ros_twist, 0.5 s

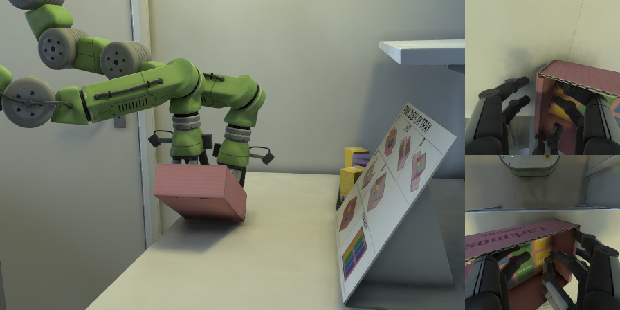R 516 53 72, 3 4 -100, 0 100 4, 71, tips 19 -30 146, 18 57 148, -18 29 146, -18 -29 146. L 577 107 34, -17 -12 -98, 5 -99 11, 42, tips 18 29 147, 18 -29 146, -18 -29 147, -18 29 147. Base. Camera 868 -1043 405, -23 95 -21, 97 23 -2

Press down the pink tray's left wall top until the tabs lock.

right_twist: {linear: {x: 0.001, y: -0.004, z: 0.009}, angular: {x: 0.00, y: 0.00, z: 0.00}}
right_gripper: {position: 0.050}
right_thumb: {thumb_x: 0.000, thumb_y: -0.017, thumb_z: 0.002}
right_index: {index_x: 0.000, index_y: -0.048, index_z: -0.007}
right_middle: {middle_x: 0.000, middle_y: 0.020, middle_z: 0.002}
right_ring: {ring_x: 0.000, ring_y: -0.020, ring_z: 0.002}
left_twist: {linear: {x: 0.000, y: -0.002, z: 0.001}, angular: {x: 0.00, y: 0.00, z: 0.00}}
left_gripper: {position: 0.042}
left_thumb: {thumb_x: 0.000, thumb_y: 0.000, thumb_z: 0.000}
left_index: {index_x: 0.000, index_y: 0.000, index_z: 0.000}
left_middle: {middle_x: 0.000, middle_y: 0.000, middle_z: 0.000}
left_ring: {ring_x: 0.000, ring_y: 0.000, ring_z: 0.000}
cmd_vel: {linear: {x: 0.000, y: 0.000}, angular: {z: 0.000}}
